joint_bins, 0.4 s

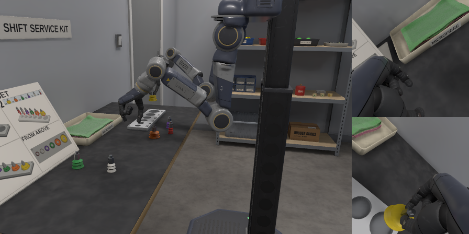R joints -27 26 48 105 0 -90 -32, 501 -246 128, 0 0 -100, 99 13 0, 3, tips 16 35 124, 16 60 125, 7 45 63, -10 42 56, -22 41 51. L joints 0 7 18 118 14 -91 -15, 433 249 124, 0 -9 -100, -100 3 0, 25, tips 15 -19 124, 15 -75 125, 6 -44 74, -9 -40 66, -21 -39 60. Torso joints 620. Base. Camera 34 1250 448, 21 -94 -28, -98 -22 1

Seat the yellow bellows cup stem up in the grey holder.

125 121 130 129 132 132 129 0 128 128 128 128 128 128 128 128 128 128 128 128 128 128 128 124 124 125 132 127 129 132 68 128 128 128 128 128 128 128 128 128 128 128 128 128 128 128 128 128 128 128
